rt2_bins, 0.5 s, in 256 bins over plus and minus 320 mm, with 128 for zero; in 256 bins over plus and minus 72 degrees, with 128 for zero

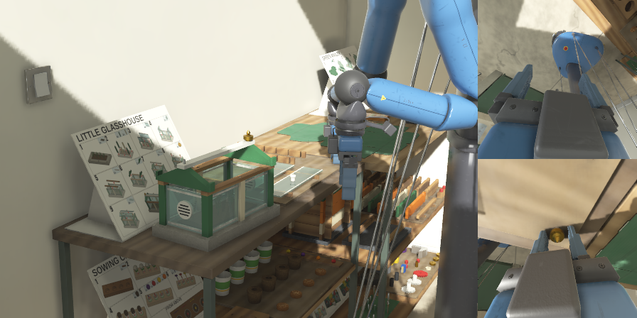R 182 -648 25, 0 0 -100, 8 -100 0, 42. L 211 251 216, 0 0 -100, 0 -100 0, 94. Base. Camera 338 1846 734, 7 -96 -28, -100 -7 1

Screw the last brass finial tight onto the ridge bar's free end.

0 128 128 128 128 128 128 255 128 128 128 128 128 128 0 128 128 128
